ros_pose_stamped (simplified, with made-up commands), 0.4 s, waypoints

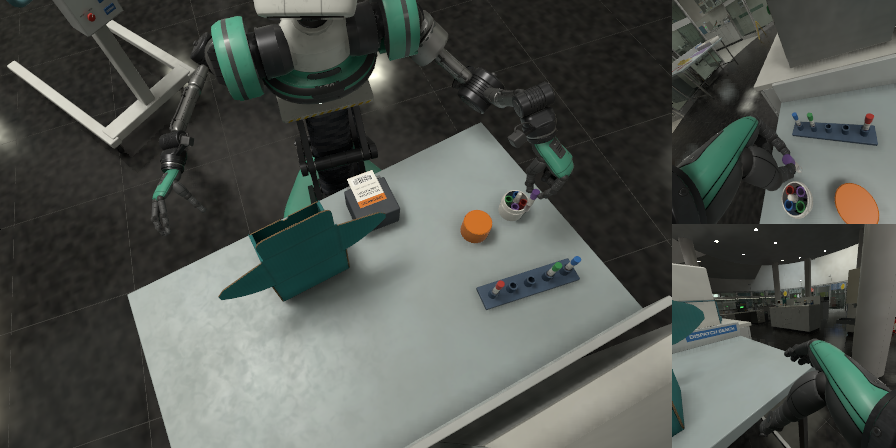R 327 -457 101, 75 26 -61, 57 -73 39, 96, tips 15 -12 123, 21 106 124, 4 106 125, -13 107 122, -28 104 102. L 550 397 193, 15 -19 -97, -78 -63 1, 5, tips 15 -32 124, 16 -58 125, 7 -45 63, -10 -43 56, -22 -42 51. Base. Camera 952 -94 1099, -45 2 -89, 23 97 -9
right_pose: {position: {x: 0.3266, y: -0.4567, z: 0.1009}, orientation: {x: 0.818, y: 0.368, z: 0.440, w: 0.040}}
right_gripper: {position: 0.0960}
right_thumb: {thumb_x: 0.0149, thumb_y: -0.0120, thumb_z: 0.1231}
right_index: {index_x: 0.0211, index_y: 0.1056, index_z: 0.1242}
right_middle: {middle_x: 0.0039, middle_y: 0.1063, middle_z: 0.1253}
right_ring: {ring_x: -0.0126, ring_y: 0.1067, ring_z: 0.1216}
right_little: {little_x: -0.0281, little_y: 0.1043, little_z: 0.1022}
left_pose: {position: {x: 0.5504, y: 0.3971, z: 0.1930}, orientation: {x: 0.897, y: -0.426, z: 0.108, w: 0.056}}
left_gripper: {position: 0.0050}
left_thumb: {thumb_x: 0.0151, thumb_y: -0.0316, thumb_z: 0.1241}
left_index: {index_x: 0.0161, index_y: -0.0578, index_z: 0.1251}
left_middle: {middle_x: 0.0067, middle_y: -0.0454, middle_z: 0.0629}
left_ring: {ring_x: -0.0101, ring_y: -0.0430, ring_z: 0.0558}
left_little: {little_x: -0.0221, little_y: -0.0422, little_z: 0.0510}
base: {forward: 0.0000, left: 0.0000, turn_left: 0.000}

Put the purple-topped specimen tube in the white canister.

right_pose: {position: {x: 0.3265, y: -0.4568, z: 0.1008}, orientation: {x: 0.818, y: 0.368, z: 0.440, w: 0.040}}
left_pose: {position: {x: 0.5164, y: 0.3981, z: 0.1702}, orientation: {x: 0.897, y: -0.424, z: 0.100, w: 0.072}}
left_gripper: {position: 0.0000}
left_thumb: {thumb_x: 0.0160, thumb_y: -0.0419, thumb_z: 0.1209}
left_index: {index_x: 0.0178, index_y: -0.0474, index_z: 0.1213}
left_middle: {middle_x: 0.0067, middle_y: -0.0454, middle_z: 0.0627}
left_ring: {ring_x: -0.0104, ring_y: -0.0424, ring_z: 0.0559}
left_little: {little_x: -0.0215, little_y: -0.0418, little_z: 0.0511}
